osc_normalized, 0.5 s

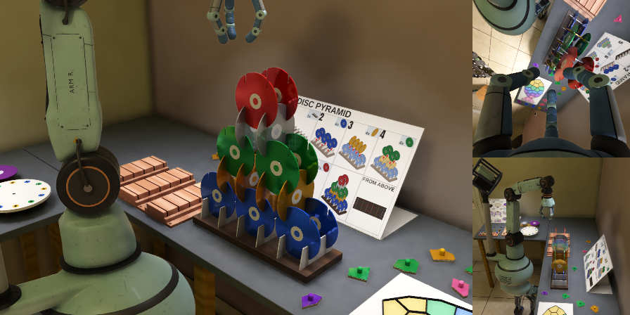R -57 -317 512, -1 -1 -100, 21 -98 1, 44, tips 0 -30 147, 26 15 147, -26 16 147. Base. Camera -989 232 687, 79 -47 -38, -51 -86 1

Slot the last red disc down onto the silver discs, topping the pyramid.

[-0.002, 0.289, 0.030, 0.000, 0.000, 0.000, 0.38, 0.000, 0.000, 0.000, 0.000, 0.000, 0.000, 0.000, 0.000, 0.000, 0.000, 0.000, 0.000]
